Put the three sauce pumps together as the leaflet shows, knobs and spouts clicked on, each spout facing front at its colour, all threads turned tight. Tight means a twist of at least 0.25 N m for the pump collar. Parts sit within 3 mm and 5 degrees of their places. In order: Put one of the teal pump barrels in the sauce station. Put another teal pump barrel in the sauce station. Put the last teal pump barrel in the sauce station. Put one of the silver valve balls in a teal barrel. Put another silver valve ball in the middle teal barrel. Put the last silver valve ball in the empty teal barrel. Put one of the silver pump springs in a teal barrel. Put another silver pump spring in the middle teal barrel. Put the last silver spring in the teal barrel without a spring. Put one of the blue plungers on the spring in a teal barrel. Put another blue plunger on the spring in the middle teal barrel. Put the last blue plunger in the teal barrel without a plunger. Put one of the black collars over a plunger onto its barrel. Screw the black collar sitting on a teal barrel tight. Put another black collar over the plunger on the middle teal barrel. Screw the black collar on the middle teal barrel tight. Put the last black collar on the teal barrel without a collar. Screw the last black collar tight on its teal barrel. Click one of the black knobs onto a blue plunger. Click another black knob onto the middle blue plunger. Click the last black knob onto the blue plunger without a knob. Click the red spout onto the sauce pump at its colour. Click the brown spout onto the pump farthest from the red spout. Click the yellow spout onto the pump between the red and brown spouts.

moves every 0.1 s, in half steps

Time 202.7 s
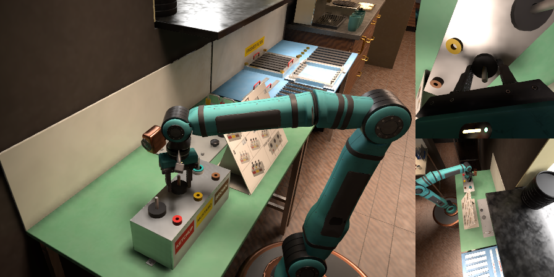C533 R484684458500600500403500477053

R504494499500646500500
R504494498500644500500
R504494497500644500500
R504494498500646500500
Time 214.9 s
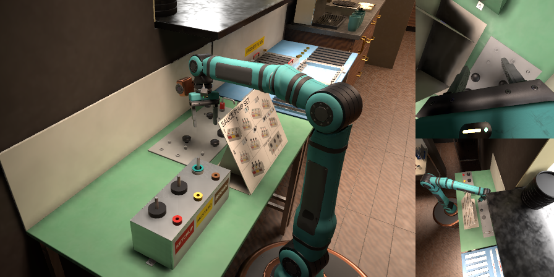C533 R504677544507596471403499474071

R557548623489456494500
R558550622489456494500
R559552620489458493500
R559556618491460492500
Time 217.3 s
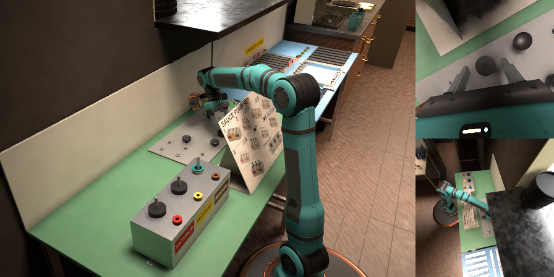C533 R525706589532590469430500429071

R503550497
R503542497
R501530497
R501516497
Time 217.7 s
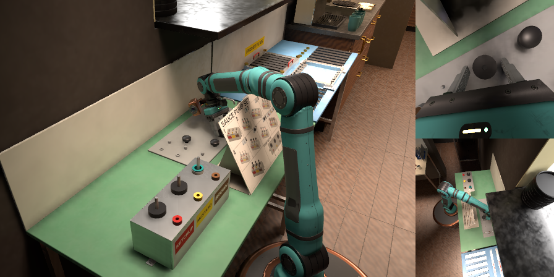C533 R526713588532590469430500429071

hold
hold
R501498497500500500460
R501498497500500500460
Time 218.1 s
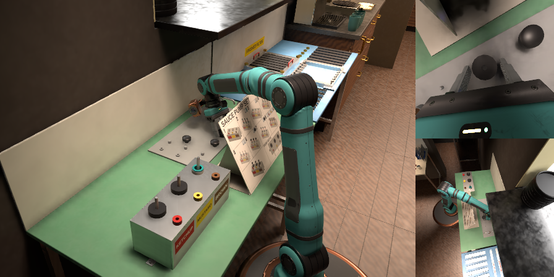C533 R526714588532590469430500429055

R501498497500500500460
R501498497501500502490
R501496497501500502490
R499496498500500500490
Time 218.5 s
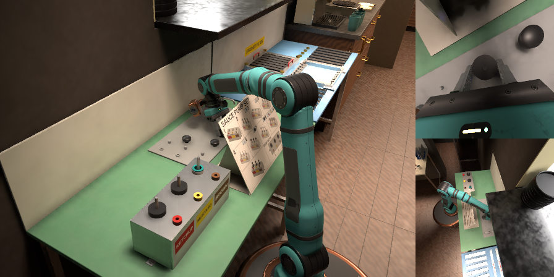C533 R526714588531590469430500429053

hold
R499498498
R501498497
hold
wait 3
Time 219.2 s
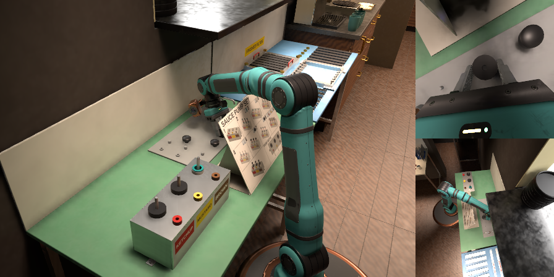C533 R526714588531590469430500429053

R501480497
R500462494
R492438480
R484422459501502502500
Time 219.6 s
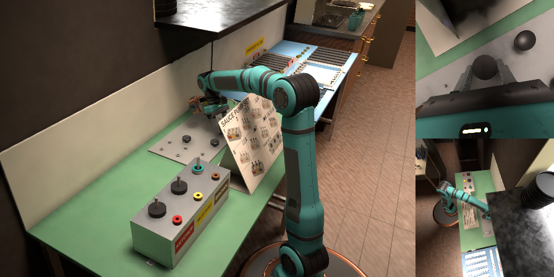C533 R525708587531590469430500429053

R471412432
R461410408503504503500
R453418389
R450424380503504503500
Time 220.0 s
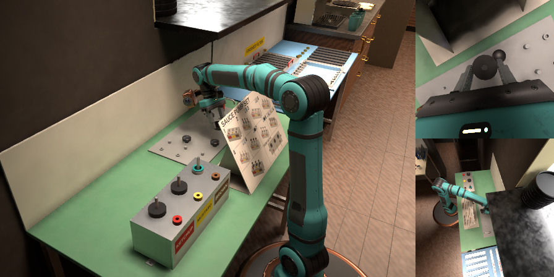C533 R519694573530591470429501430053

R449430374501504504500
R450434371501504504500
R449436367
R450438367501504502500
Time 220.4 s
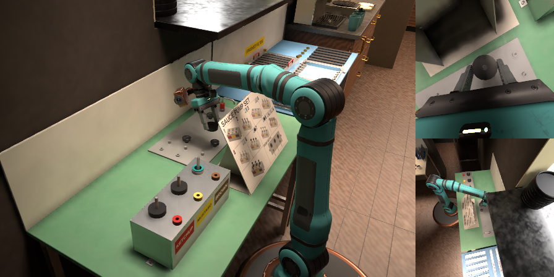C533 R512685555528591471428501431053

R452442364
R454444364501502502500
R457446362
R460448361499500503500
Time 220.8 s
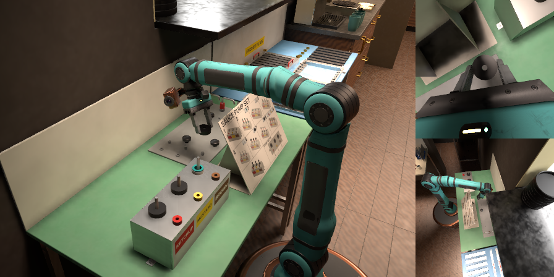C533 R503675531528592472427501432053

R464450360498498501500
R468452358
R476454355497494499500
R483458355496492500500
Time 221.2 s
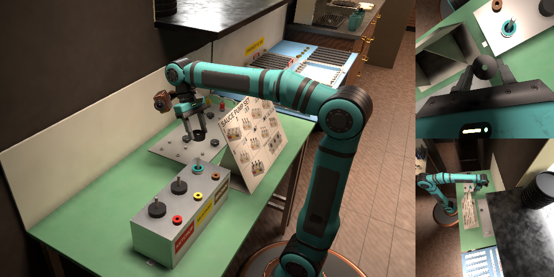C533 R498668508528592472429501430053

R492464360495490498500
R501472368495490498500
R509488389494488496500
R513502412494488496500
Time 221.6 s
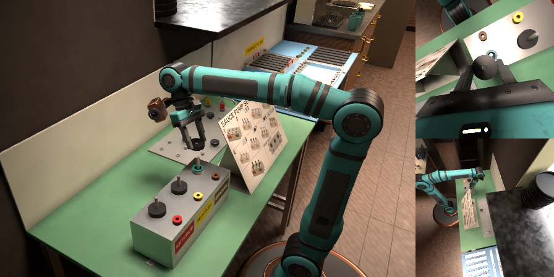C533 R498664488532591473434501425053

R511514442495490497500
R507518467
R504514484
hold
